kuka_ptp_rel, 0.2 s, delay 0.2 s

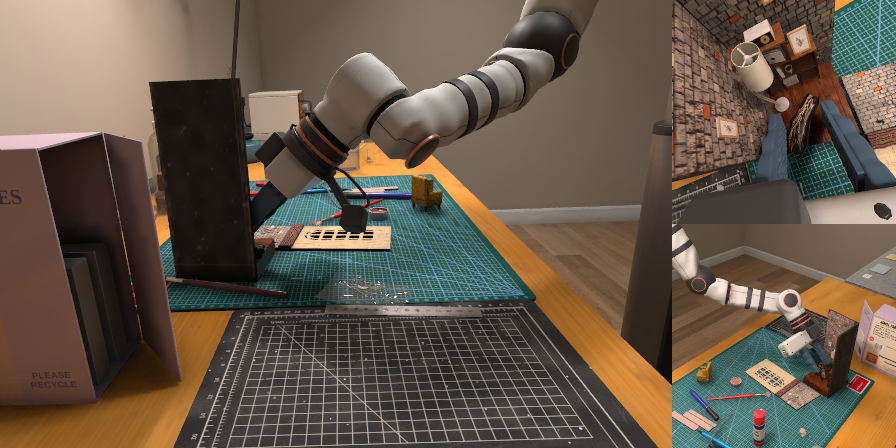R joints 22 8 56 -33 -49 71, 553 -377 59, 50 -52 -69, -79 -59 -12, 37. Torso joints 806. Camera 826 76 228, -65 -69 -31, -72 69 -4

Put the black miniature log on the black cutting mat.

PTP_REL {A1 0.22, A2 0.10, A3 -0.68, A4 -0.96, A5 -1.10, A6 -0.88}
